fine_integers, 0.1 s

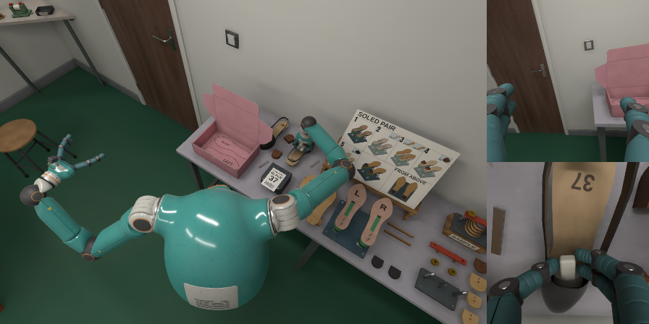R 557 -391 39, 9 -4 -99, 45 89 0, 18, tips 0 -18 145, 12 16 145, -12 19 147. L 271 535 396, 93 -37 -7, -38 -90 -22, 126, tips 0 75 145, 12 -74 147, -12 -74 147. Base. Camera -302 -128 1213, 54 4 -84, 5 -100 -2
55726,-39082,3939,6972,29606,-309,1823,0,-1797,14469,1152,1612,14537,-1152,1859,14702,27087,53482,39607,21249,-6624,20654,12610,0,7515,14544,1152,-7410,14652,-1151,-7410,14652,0,0,0

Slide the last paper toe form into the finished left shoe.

55864,-39102,4135,7647,30047,149,2825,0,-2356,14586,1152,2412,14637,-1152,1933,14702,27098,53475,39614,21250,-6626,20653,12610,0,7516,14543,1151,-7410,14652,-1151,-7410,14652,-7,-15,0
